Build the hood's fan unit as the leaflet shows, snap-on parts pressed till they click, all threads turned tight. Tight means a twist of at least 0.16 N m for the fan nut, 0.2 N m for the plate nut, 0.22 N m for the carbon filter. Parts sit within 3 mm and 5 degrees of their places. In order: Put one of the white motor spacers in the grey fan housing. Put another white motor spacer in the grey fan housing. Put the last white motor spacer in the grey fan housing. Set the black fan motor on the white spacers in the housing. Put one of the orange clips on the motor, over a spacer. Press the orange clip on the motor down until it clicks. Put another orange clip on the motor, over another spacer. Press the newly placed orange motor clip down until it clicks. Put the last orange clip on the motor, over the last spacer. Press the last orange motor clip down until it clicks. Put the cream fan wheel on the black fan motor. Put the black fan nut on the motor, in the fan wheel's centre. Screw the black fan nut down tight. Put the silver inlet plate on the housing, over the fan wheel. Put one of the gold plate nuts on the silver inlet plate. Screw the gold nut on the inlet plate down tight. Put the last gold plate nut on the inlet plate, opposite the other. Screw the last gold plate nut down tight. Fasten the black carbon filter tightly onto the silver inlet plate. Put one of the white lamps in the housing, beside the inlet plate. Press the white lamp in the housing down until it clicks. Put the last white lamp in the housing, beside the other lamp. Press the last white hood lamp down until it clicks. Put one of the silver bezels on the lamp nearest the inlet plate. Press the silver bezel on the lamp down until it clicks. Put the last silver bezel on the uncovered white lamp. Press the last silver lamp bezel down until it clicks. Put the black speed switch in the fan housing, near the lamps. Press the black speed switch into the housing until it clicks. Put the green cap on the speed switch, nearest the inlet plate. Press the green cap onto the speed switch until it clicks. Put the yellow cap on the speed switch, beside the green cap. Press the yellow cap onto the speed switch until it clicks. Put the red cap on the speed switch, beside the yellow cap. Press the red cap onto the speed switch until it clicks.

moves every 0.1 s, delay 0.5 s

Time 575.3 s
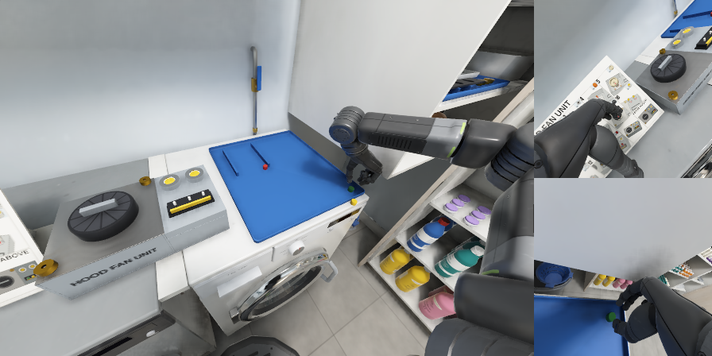C542 R579602358500600500600500501023t515528624i524565626m506565626r490540566l478539560e607539303 L378564256500600500525500403096t515512623i521394624m504394625r487393622l472396602e375562170 E480535

hold
hold
hold
hold
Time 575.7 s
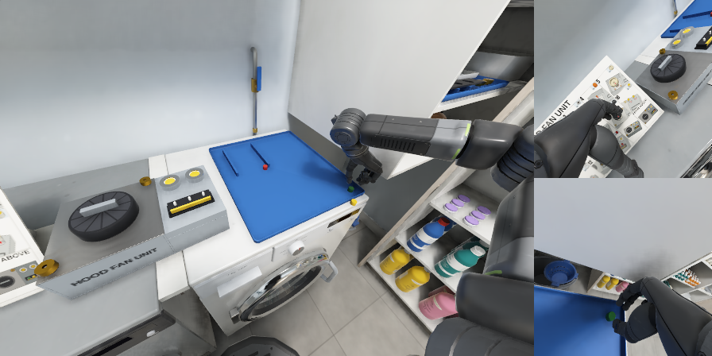C542 R579602358500600500600500509023t515528624i524565626m506565626r490540566l478539560e608539302 L378564256500600500525500403096t515512623i521394624m504394625r487393622l472396602e375562170 E480535

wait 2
R500505500
R501511500
R501516500
R501517500
R500515500
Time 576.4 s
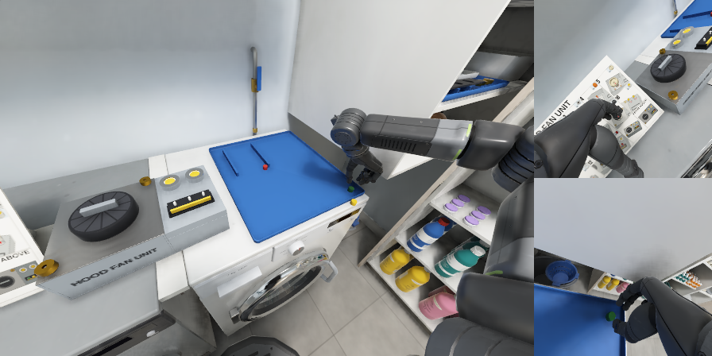C542 R579601358500600500600500509023t515528624i524565626m506565626r490540566l478539560e608539301 L378564256500600500525500403096t515512623i521394624m504394625r487393622l472396602e375562170 E480535

R500511500t500503500i500495499m500496499
R500506500t500505500i500493499m500494499
R501503500t500505500i500494500
Rt500504500i500496500m500496500
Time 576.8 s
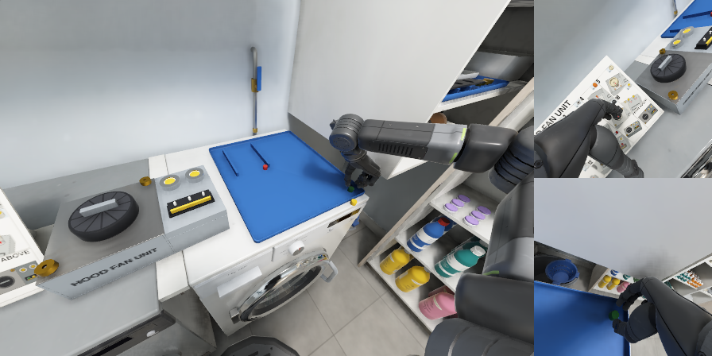C542 R579607358500600500600500510023t515528624i524565626m506565626r490540566l478539560e608541302 L378564256500600500525500403096t515512623i521394624m504394625r487393622l472396602e375562170 E480535

Rt500501500i500499500m501500500
Rt500506498i499498499m500499499r500500499l501500498
Rt501508498m500498499r500500497
Rt501508498i499496499m500496499l501500497
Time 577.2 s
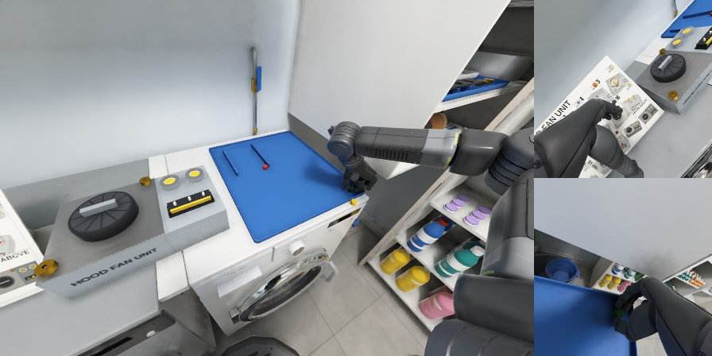C542 R579610358500600500600500510014t515531624i524560625m506561625r490540566l478539560e608542303 L378564256500600500525500403096t515512623i521394624m504394625r487393622l472396602e375562170 E480535

R500500500r500500497
Rr500500497l500500498
Rr500500497l500500498
hold
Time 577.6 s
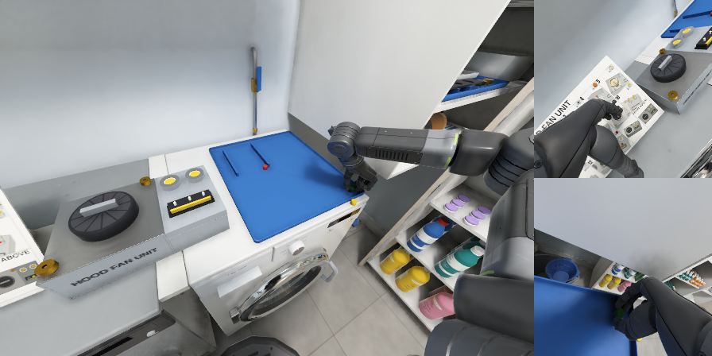C542 R579610358500600500600500509013t515532624i523559625m506561625r490540565l479539558e608542303 L378564256500600500525500403096t515512623i521394624m504394625r487393622l472396602e375562170 E480535

R500496500r500501497l500501498
R500487500
R498478499
R494473498500498500500r499501499l500501498
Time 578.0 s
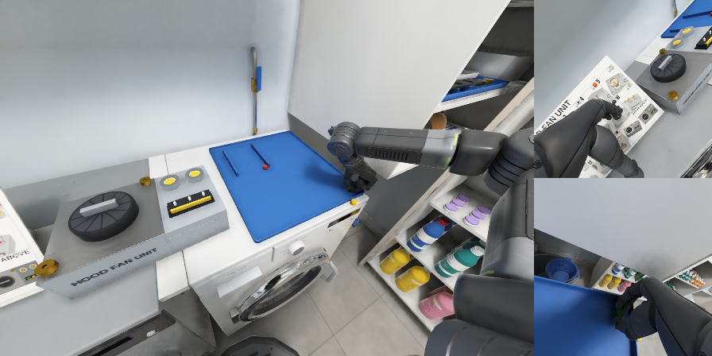C542 R579610358500600500600500509012t515532624i523559626m507560625r490540561l479539556e608542303 L378564256500600500525500403096t515512623i521394624m504394625r487393622l472396602e375562170 E480535

R487475495500496500500
R477481493500492500500e493487502
R466486489500489500500
R455489485500485500500
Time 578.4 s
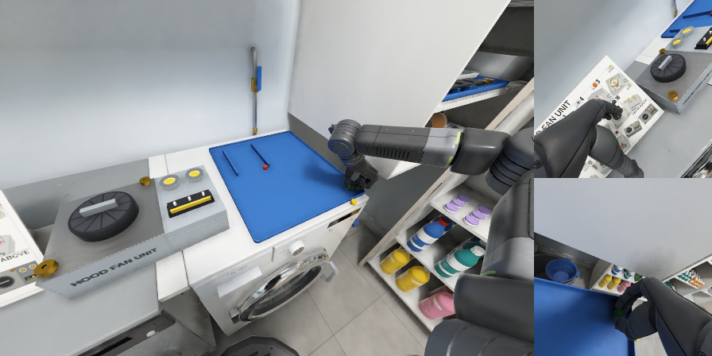C542 R579606358500600500600500510013t515532624i523559626m507560625r490541558l479540553e608541302 L378564256500600500525500403096t515512623i521394624m504394625r487393622l472396602e375562170 E480535

R449490483500484500500
R444490482500482500500e475484513
R442489481500482500500
R443488481500481500500
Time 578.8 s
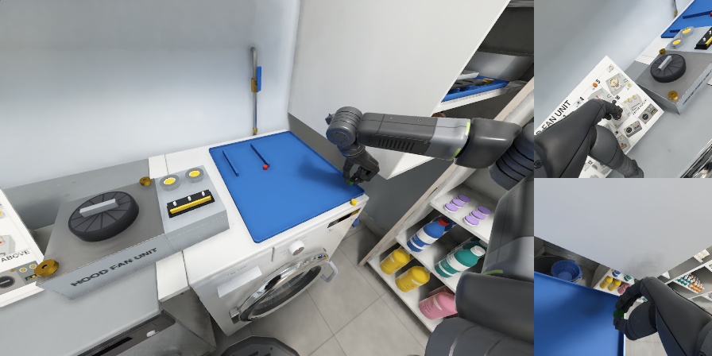C542 R570599356500600500598500519013t515532624i523559626m507560625r490542558l478541552e606537303 L378564256500600500525500403096t515512623i521394624m504394625r487393622l472396602e375562170 E480535

R443488481499481501500
R443489481499481501500e463484512
R444490481499482500500e460484511
R443489481500482500500e459484509
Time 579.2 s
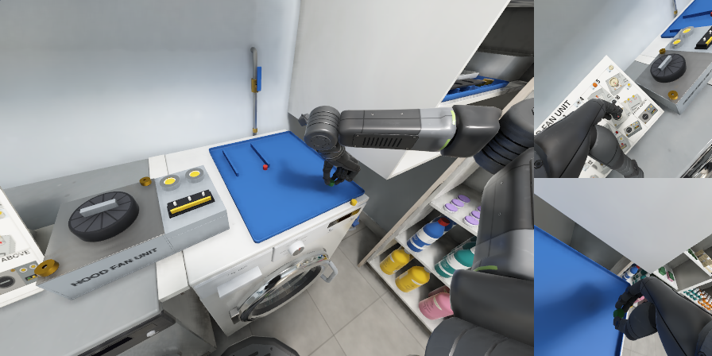C542 R550595349500600501591499541012t515532624i523559626m507560625r490542558l478541552e597531308 L378564256500600500525500403096t515512623i521394624m504394625r487393622l472396602e375562170 E480535

R443489481500481501500e458486507
R444489481500481501500
R445489482500482501500
R445490481500482501500
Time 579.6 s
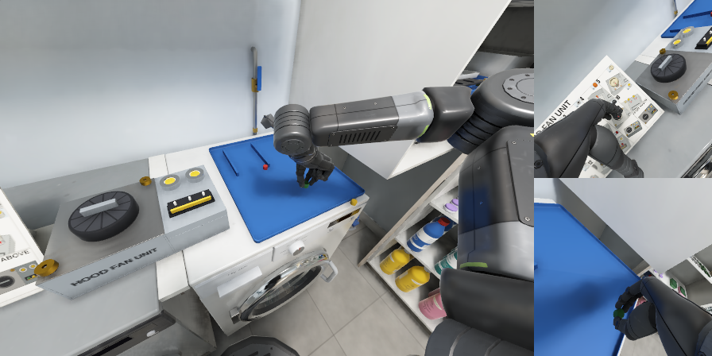C542 R528590341501600500578500562012t515532624i523559626m507560625r490542558l478541552e583525313 L378564256500600500525500403096t515512623i521394624m504394625r487393622l472396602e375562170 E480535

R444489481499481501500e457491499
R443489481499481500500e456490496
R444488482500482500500
R444489481500482501500
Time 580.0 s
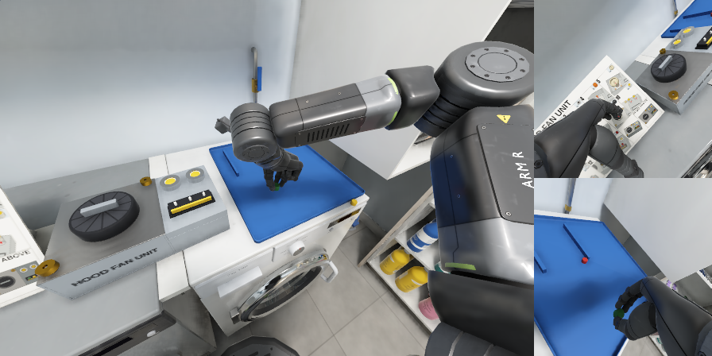C542 R505587334500600500561499580012t515532624i523559626m507560625r490542558l478541552e566520315 L378565256500600500525500403096t515512623i521394624m504394625r487393622l472396602e375562170 E480535

R444489481500481501500
R445489482500481501500
R449489483500483501500e462498489
R457491485500486501500e468498489
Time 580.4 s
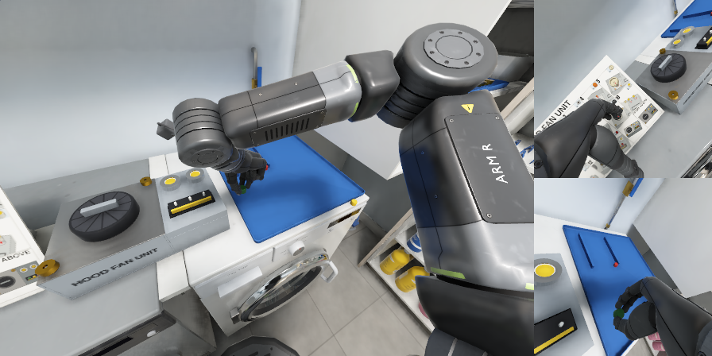C542 R483582327501600500539500592012t515532624i523559626m507560625r490542558l478541552e549517314 L378564256500600500525500403096t515512623i521394624m504394625r487393622l472396602e375562170 E480535

R467495489501489501500e476499491
R479501493500492501500
R489505496500496501500
R497508498
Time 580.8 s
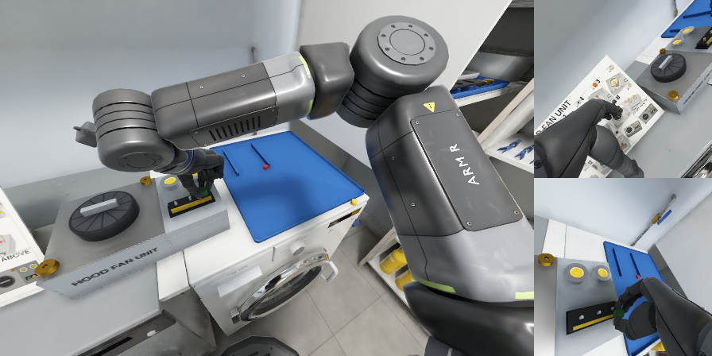C542 R461578320501600500516500599012t515532624i523559626m507560625r490542558l478541552e534517311 L378564256500600500525500403096t515512623i521394624m504394625r487393622l472396602e375562170 E480535

R500507500
R501506500
hold
hold
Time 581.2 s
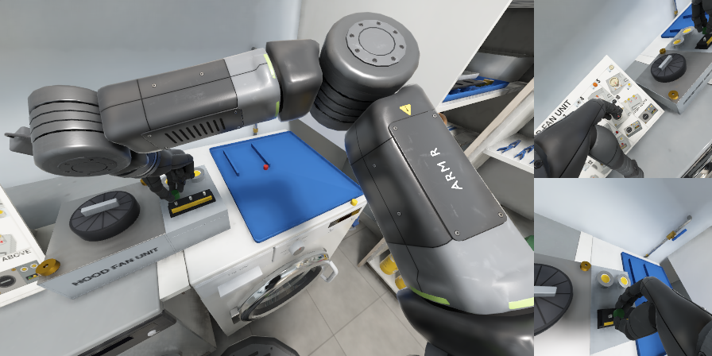C542 R451578317500600500504500600012t515532624i523559626m507560625r490542558l478541552e527517310 L378564256500600500525500403096t515512623i521394624m504394625r487393622l472396602e375562170 E480535

hold
R502499500
hold
hold
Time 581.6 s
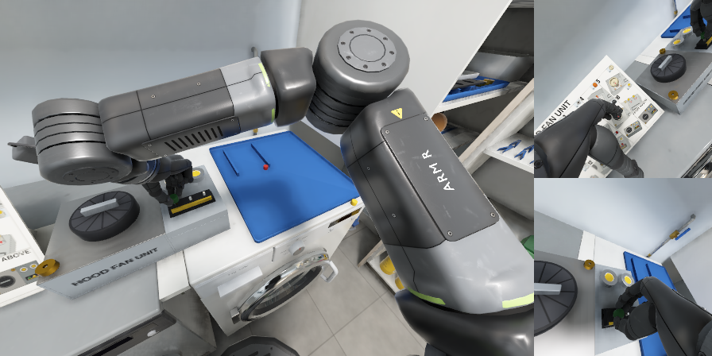C542 R451581317500600500504500600012t515532624i523559626m507560625r490542558l478541552e526518310 L378564256500600500525500403096t515512623i521394624m504394625r487393622l472396602e375562170 E480535

hold
hold
hold
R502499500
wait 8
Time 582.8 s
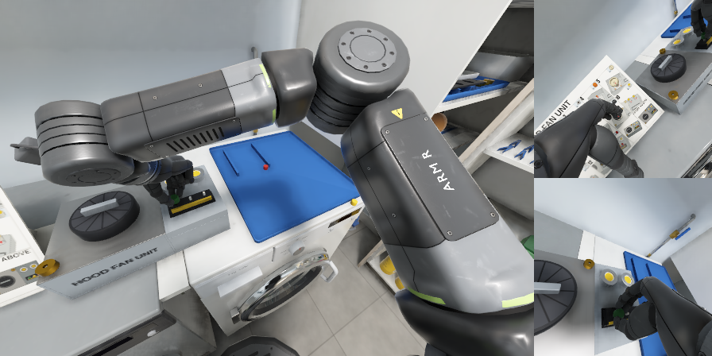C542 R451581317500600500504500600012t515532624i523559626m507560625r490542558l478541552e526518310 L378564256500600500525500403096t515512623i521394624m504394625r487393622l472396602e375562170 E480535

R501500500
R501502500
R501504500
R501505500
hold
hold
R502499499
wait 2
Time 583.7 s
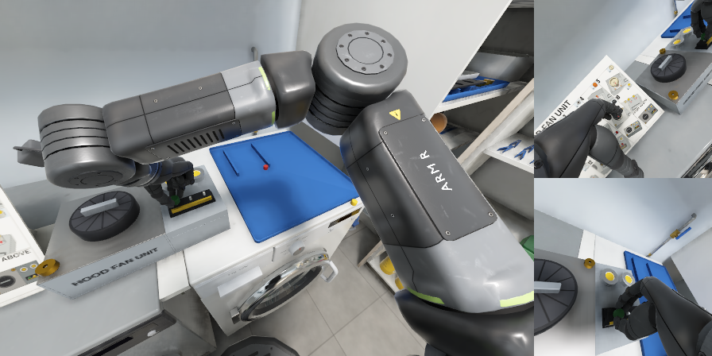C542 R451582317500600500504500600012t515532624i523559626m507560625r490542558l478541552e526519310 L378564256500600500525500403096t515512623i521394624m504394625r487393622l472396602e375562170 E480535

R501500500t501511497i499494498m499494497
R501501500
Rt500503499i500498499m500498499
Rt500499500i500501500m501501500
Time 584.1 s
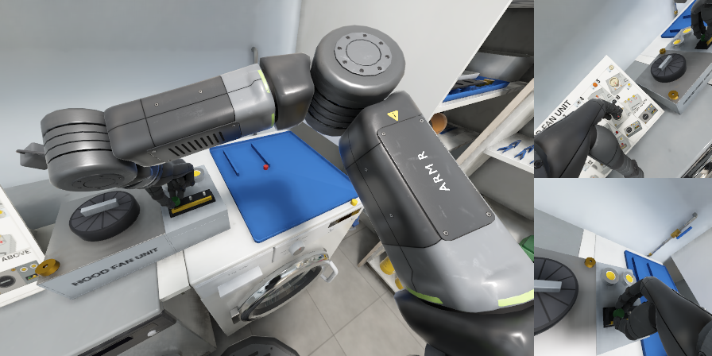C542 R451583317500600500504500600013t515532624i524559626m507560625r490542558l478541552e526519310 L378564256500600500525500403096t515512623i521394624m504394625r487393622l472396602e375562170 E480535

Rt500498500i500502500m501502501
Rt500498500i500503500m500503500
Rt500498500i500503500m500503500
Rt500497500i500504500m500504500
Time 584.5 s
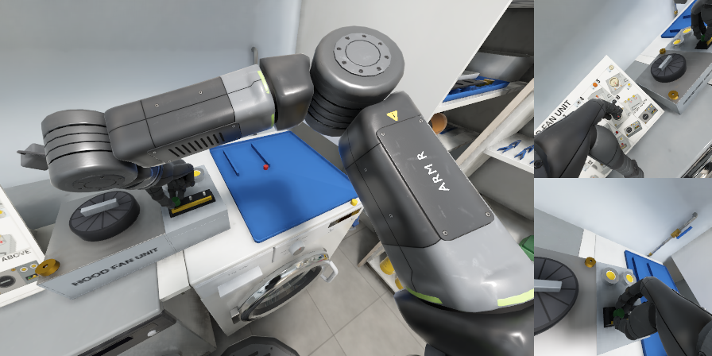C542 R451583317500600500504500600012t515532624i524559625m506560625r490542558l478541552e526520310 L378564256500600500525500403096t515512623i521394624m504394625r487393622l472396602e375562170 E480535

Rt500498500i500504500r500500502l500500502
Rt500499500l500500503
Ri500501500r500499506l500499504
Rl501498505
R501495500r500499504l501498503
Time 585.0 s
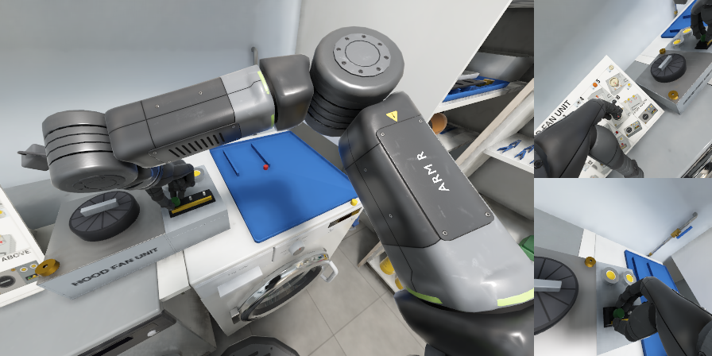C542 R451583317500600500504500600019t515529624i524563626m507563625r490542558l478541552e526520310 L378564256500600500525500403096t515512623i521394624m504394625r487393622l472396602e375562170 E480535

R501491500t500503500i500497500m500497500r500499503l501499503
R501490501t500505500i500495500m500495500
R502492502t500505500i500494500m500495500
Rt500505500i500494500m500495500
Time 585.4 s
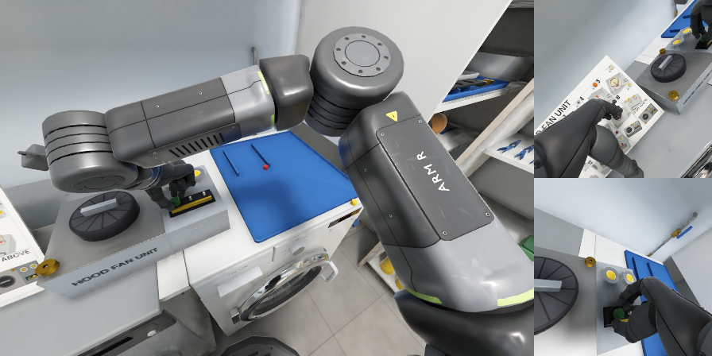C542 R451583317500600500504500600023t515528624i524566626m507566625r490541562l478541556e526520310 L378564256500600500525500403096t515512623i521394624m504394625r487393622l472396602e375562170 E480535

Rt500505500i500494500m500495500
Rt500505500i500494500m500495500
Rt500505500i500494500m500494500
Rt500505500i500495500m500494500
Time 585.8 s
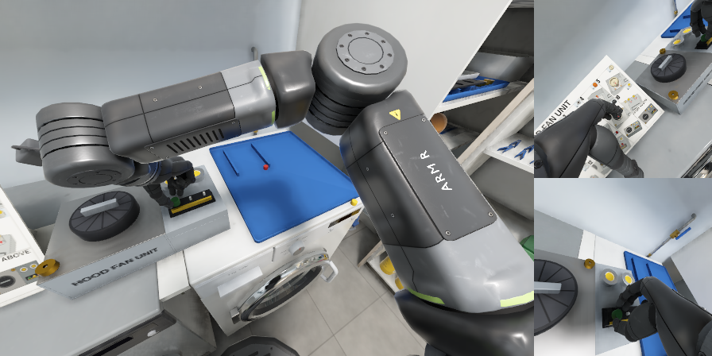C542 R451581317500600500504500600016t515531624i524562626m507562625r490540566l479539559e527519310 L378564256500600500525500403096t515512623i521394624m504394625r487393622l472396602e375562170 E480535

Rt500505500
R501500500t500503499i499497499m499498499
R501501500t500508497i499495498m499496498r500501499l500500499
R501504500t501514495i498493497m499493497r500500497l500500497
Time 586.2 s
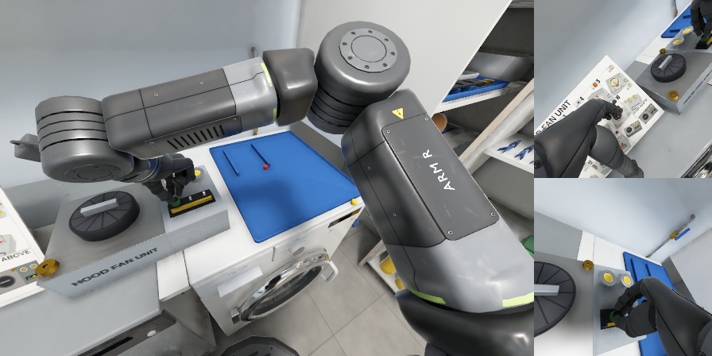C542 R451580317500600500504500600004t515537625i524555626m507556626r490540566l479539560e527518310 L378564256500600500525500403096t515512623i521394624m504394625r487393622l472396602e375562170 E480535

R501506499t501507498i499496499m500496499l501500497
R502509499i499497499m500497499r500500497l501501497
R502511500t501511496i498494498m500496498r500500497l501501498
R501512501t501513495i498494497m500495497l500500498
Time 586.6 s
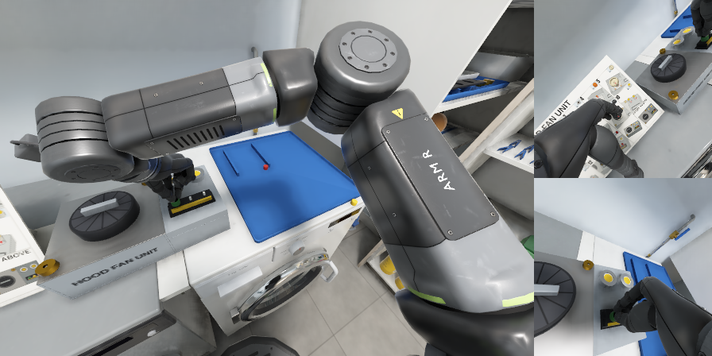C542 R451580317500600500504500600000t515541624i524551626m506551625r490540566l479539560e527519310 L378564256500600500525500403096t515512623i521394624m504394625r487393622l472396602e375562170 E480535

R501513501r500501497l500500498
Rt501515494i498494497l500501498
R502512501m499495498r500501498
R502508501t501516494r500501498l500501499
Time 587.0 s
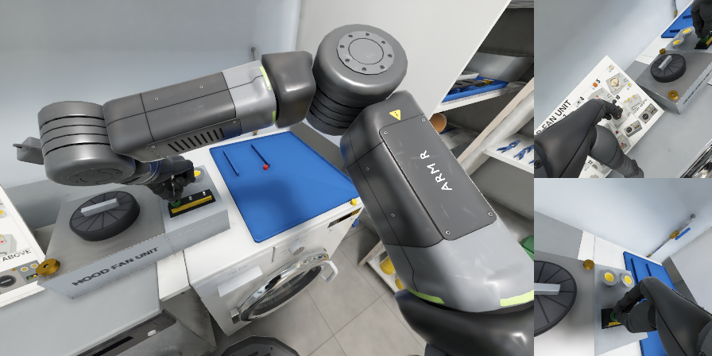C542 R451581318499600500504500600000t515542624i524549625m506549624r490540562l479540556e526519311 L378564256500600500525500403096t515512623i521394624m504394625r487393622l472396602e375562171 E480535

R502503501i499497499
R501499500t501509496i500501500m500500499r500500501l500500501
R501496499t500496500i501509501m500510501l501499504e498495496
R501496499t500487501i501511500m501516501r500499506l500499503
